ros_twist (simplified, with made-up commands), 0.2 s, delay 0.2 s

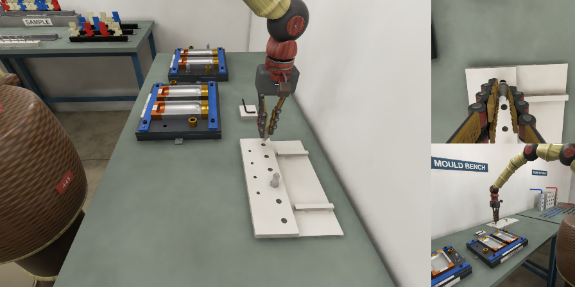R 726 188 81, -1 0 -100, 99 11 -1, 14. Camera 629 -334 481, -7 74 -67, 100 9 -1

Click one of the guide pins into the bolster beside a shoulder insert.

twist: {linear: {x: -0.115, y: 0.148, z: 0.038}, angular: {x: 0.00, y: 0.00, z: 0.00}}
gripper: {position: 0.000}
